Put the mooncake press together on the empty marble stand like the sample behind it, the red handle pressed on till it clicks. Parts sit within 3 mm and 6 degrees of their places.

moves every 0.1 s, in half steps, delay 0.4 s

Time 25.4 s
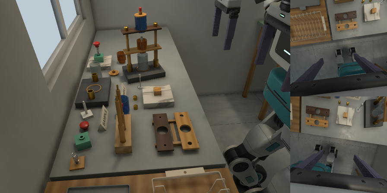C536 R568587459500600500493500600128e612519521 L579578379500600500493500600128e602523308

hold
B501500496
B505500487
B509500474
B514500461
B517499450
R501500502 L498500501 B520499441
L499500503 B523498434
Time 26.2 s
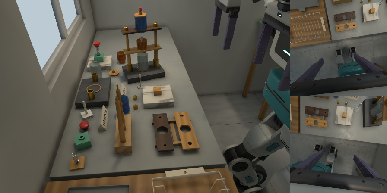C536 R568587461500600500496500600128e613519521 L577578381500600500495500600128e599523309

B525498429
B526498426
B526499425
R501500502 B525499427
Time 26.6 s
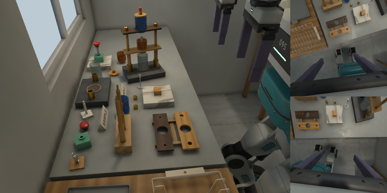C536 R569587474500600500512500599128e622519525 L565578393500600500512500599128e577523317

B523498432
R500500500 B521498439
B518499447
B515500457
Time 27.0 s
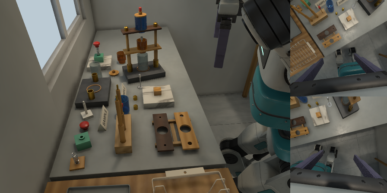C536 R574587491500600500534500594128e637519529 L551578413500600500534500594128e546523336

B511500469
B506500482
R499500498
L501500497
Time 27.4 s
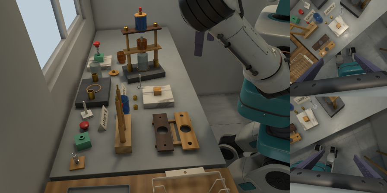C536 R580587503500600500550500586128e650519529 L544578430500600500550500587128e524523357

hold
hold
hold
L496502500501494502460
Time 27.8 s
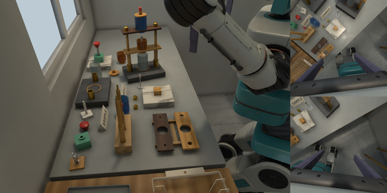C536 R582587506500600500554500584128e654519529 L543578435500600500554500584128e518523365

L487506501502486503460
L463520505503476508460
L437536509504470510500
L417546511504468510500e487518487
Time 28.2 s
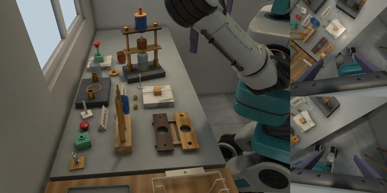C536 R582587506500600500554500584128e654519528 L543578435500600500553500584128e518523365

L406550508504470510460e485522488
L402548506504472510460e483524492
L402546506503474508460e481524496
L401544504501476509460e481524500
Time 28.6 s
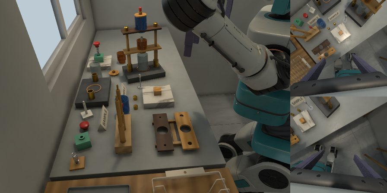C536 R582587506500600500554500584128e654519529 L533584436495600502537500593098e517525363

L398542503501476509461e483524504
L397540502501476509500e484522508
L397540502501478509500e485520510
L397538499501478509500
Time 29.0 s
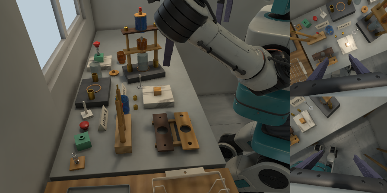C536 R582587506500600500554500584128e654519528 L511595438489599502516500599073e513530362

L396536497501476509500
L395534496499476510500
L395534496499478510500
L397532495499478510500
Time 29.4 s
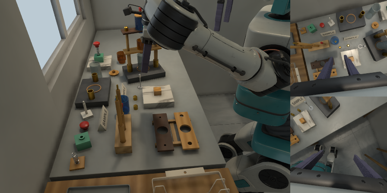C536 R582587506500600500554500584128e654519529 L488604438483599499498500600045e509535363

L396532490499476510500e487518539
L395532488499474510500
L397532487498474508500
L399536486496474509500
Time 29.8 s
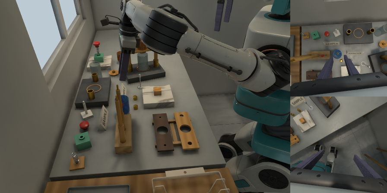C536 R582587506500600500554500584128e654519528 L468611437478598496482500598045e506541369

L402540484498472511500
L414546481498472511500
L430548480496474509500
L455542486495480508500
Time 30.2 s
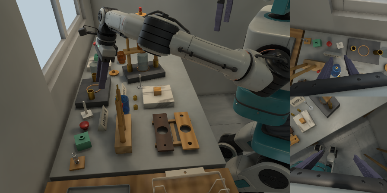C536 R582587506500600500554500584128e654519528 L443619434474596488461501592045e503546378

L476530492496486505500
L491516496
hold
L499500503
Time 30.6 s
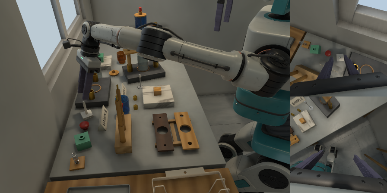C536 R582587506500600500554500584128e654519528 L427628430472594481445500583045e501558392

hold
hold
hold
L501520502
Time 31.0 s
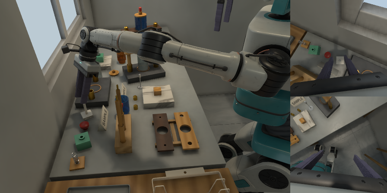C536 R582587506500600500554500584128e654519528 L424633429471593477440501580045e501562396

L500540504
L500556504
L500560504
L501552502
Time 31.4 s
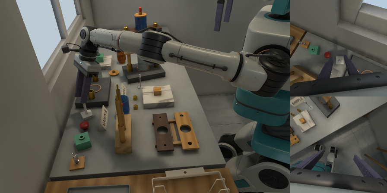C536 R582587506501600500554500584128e654519528 L424632429471593477440501580045e501562396

L500536500
L500518500
hold
L500500500
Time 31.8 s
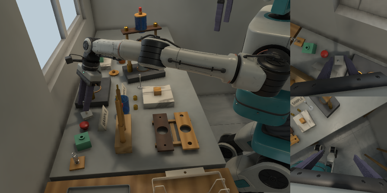C536 R582587506501600500554500584128e654519528 L424643430471593477440501580045e500568397

L500500500500500500461
hold
hold
hold
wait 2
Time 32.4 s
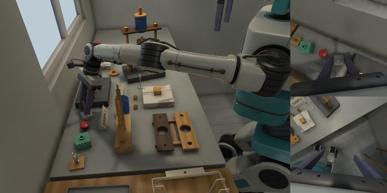C536 R582587506500600500554500584128e654519528 L424649430471593477440501580045e500570398

hold
L500500500500500500497
L500500500500500500497
L500500500500500500497
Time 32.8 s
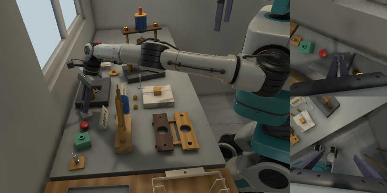C536 R582587506501600500554500584128e654519528 L424648430471593477440501580009e500570398

L500500500500500500497
L500498500500500500497
L500482500500500500497
L504462502500502500497
L523440514500508500497
L546428523500514500497
L564428530500514500497e503440456
L578440536500512500497
L584452539500512500497
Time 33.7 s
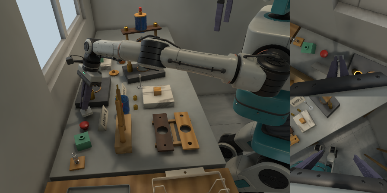C536 R582587506501600500554500584128e654519528 L424644430471593478440500580009e500568397

L589460538499512498497
L593470538501510497497
L597478540501512497497
L597486537499512498497
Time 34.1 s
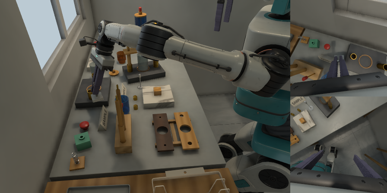C536 R582587506501600500554500584128e654519529 L440628438467593481450500586009e501555388

L597492537499510498497e514472515
L599498536499510498497
L600506534499512498497
L599514532501512497497
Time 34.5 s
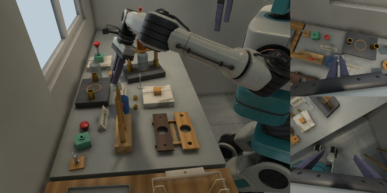C536 R582587506501600500554500584128e654519529 L461622446466593485458500591009e503547385

L598520530501514497497
L588526527500514500497
L575532521500514500497
L551530513501512497497
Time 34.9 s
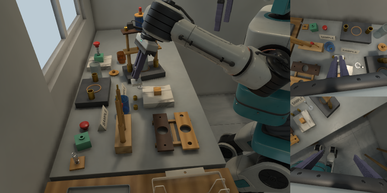C536 R582587506501600500554500584128e654519529 L480622452465593487465500594009e506542388

L528524506501508497497
L512514504499504498497
L503504501499502498497
L498500501502500499497
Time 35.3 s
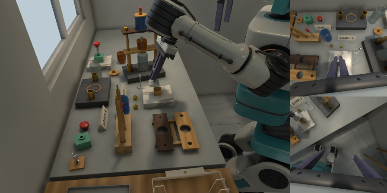C536 R582587506501600500554500584128e654519528 L501628458463593491476500597009e508541395

hold
hold
hold
L500506500
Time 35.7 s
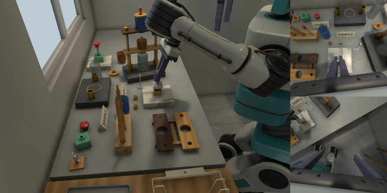C536 R582587506500600500554500584128e654519528 L503630459464593492479500598009e508542397

L498514501
L498518501
L500518500
L502516499
L500514500e503500508
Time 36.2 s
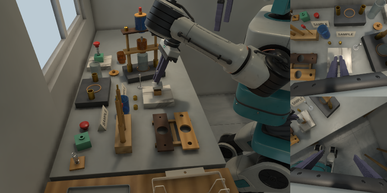C536 R582587506500600500554500584128e654519529 L503631459464593493479500598009e507542396

L500510500
hold
hold
L500502500500502500537
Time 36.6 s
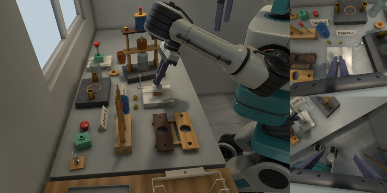C536 R582587506500600500554500584128e654519529 L503635459464593492479500598009e507544397

hold
L500502500500500500500
hold
hold
hold
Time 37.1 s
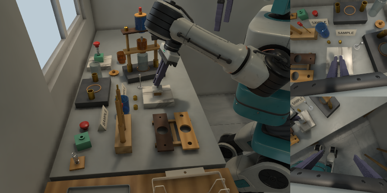C536 R582587506500600500554500584128e654519529 L503636459464593493479500598009e507544398

L501498502
L502484503
L498468504500498500500
L462468503501494497500
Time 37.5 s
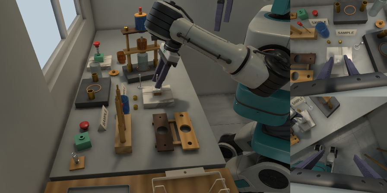C536 R582587506501600500554500584128e654519529 L503636459464593492479500598046e507544398

L421478503501494494533
L400488495501494494500
L395494488500494496500
L396496478501494497500
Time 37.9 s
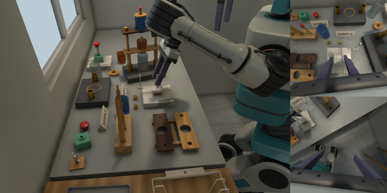C536 R582587506500600500554500584128e654519529 L502631460464593492478500598046e508542397

L398500470502494499500
L401502461503496498500
L405504451502496496500
L411506443501496497500e491516470
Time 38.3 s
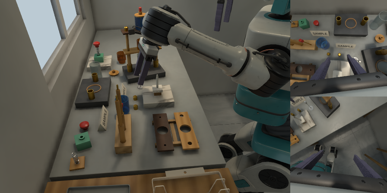C536 R582587506500600500554500584128e654519529 L480629459469595491473501596078e505546393

L419508436502496499500e492510469
L425508427502494499500
L431510418502494499500
L440514413501496497500
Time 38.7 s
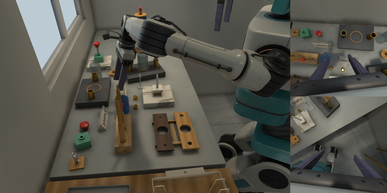C536 R582587506500600500554500584128e654519529 L458630449472596491470500595079e502551386

L449514409501496497500
L459516405501494497500
L465516401501494497500
L475518397501496497500
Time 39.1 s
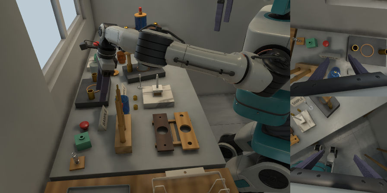C536 R582587506500600500554500584128e654519529 L444631435474596491466500594079e500554378

L482520398501494497500
L489520405501494497500
L495520418501496497500e514510448
L497518440501496497500e510504467
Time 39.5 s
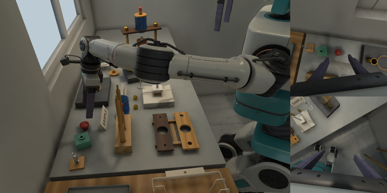C536 R582587506500600500554500584128e654519529 L433635411478597491463500593079e500558365

L499514465501496497500
L499510484
L501504494500498500500
hold
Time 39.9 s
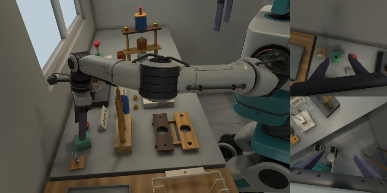C536 R582587506500600500554500584128e654519529 L431640391480598491459500591079e502561352

hold
hold
L500514504500502500500
L502528506500504500500
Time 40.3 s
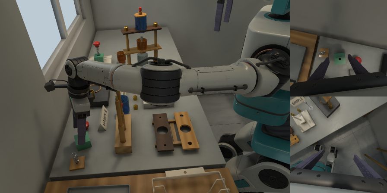C536 R582587506501600500554500584128e654519529 L431642388481598491458500591079e503562350

L502542506500506500500
L500548504
L499542503
L500528500
L500514500
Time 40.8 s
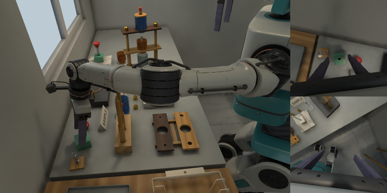C536 R582587506501600500554500584128e654519529 L431645389481598491459500591079e502563350

hold
hold
L500500500500502500468
hold
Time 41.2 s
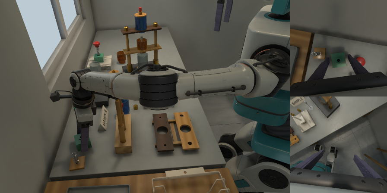C536 R582587506501600500554500584128e654519529 L431653389481598492461500592079e501566351

hold
hold
hold
hold
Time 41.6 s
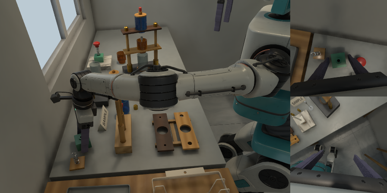C536 R582587506500600500554500584128e654519529 L431654389481598492461500592079e501567351

hold
hold
L500500500500498500492
hold
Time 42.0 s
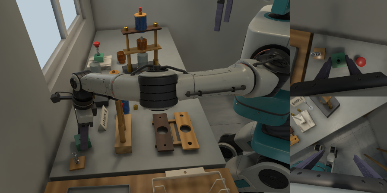C536 R582587506501600500554500584128e654519529 L431654389481598492461500592054e501567351

hold
L501480502
L500458504500494500500
L507438522500482500500
L516428544500472500500
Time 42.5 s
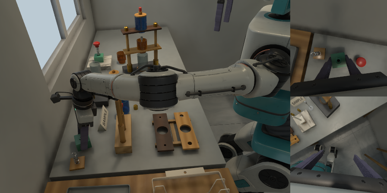C536 R582587506501600500554500584128e654519529 L431654389481598492460500592052e501567351

L528436565499466498500e494462546
L537450581499466498500
L543462586500468500500
L550468586500470500500
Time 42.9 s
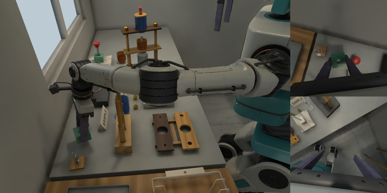C536 R582587506501600500554500584128e654519529 L432644393481598490452500588052e502564351

L557470585500472500500
L560472583502472499500
L565472580502474499500
L567472576500474500500e507472552
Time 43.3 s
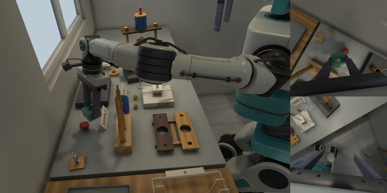C536 R582587506501600500554500584128e654519528 L441633410485598485432500573052e500557362

L571470574500474500500
L576470570502474499500
L577470565502472499500
L579470561500472500500
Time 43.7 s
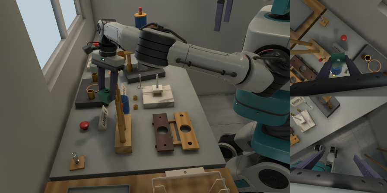C536 R582587506501600500554500584128e654519528 L453628426488598483420500559052e501552374

L584470558500472500500
L589468555502472499500
L591472549501470497500e522472538
L592478543499468498500
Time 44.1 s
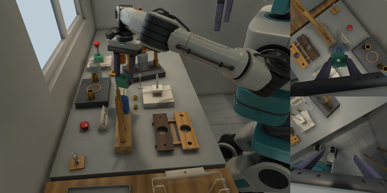C536 R582587506501600500554500584128e654519528 L470621441491598481409500542052e503547384

L583494537500464500500
L569512527502466499500
L542534514502474499500
L518550505500484500500
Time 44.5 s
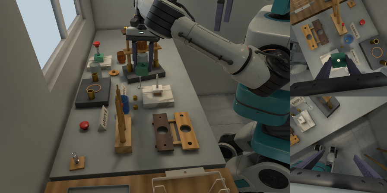C536 R582587506501600500554500584128e654519528 L492614454496598479402500518052e507541393

L503546501500492500500
L500534500
L500522500
L500514500
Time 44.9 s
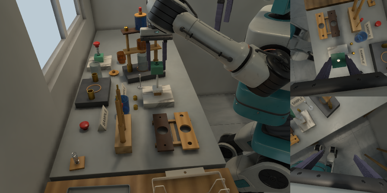C536 R582587506501600500554500584128e654519529 L504616459500598479400500497052e510540399

hold
hold
L500500500
hold
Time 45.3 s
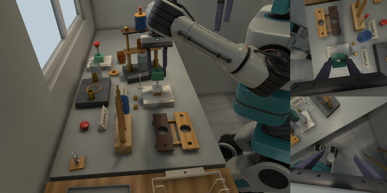C536 R582587506501600500554500584128e654519529 L505624459501598479400500494052e508543400

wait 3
L499506498
L501514497
L501520497
L500524500
L500524500
L500522500
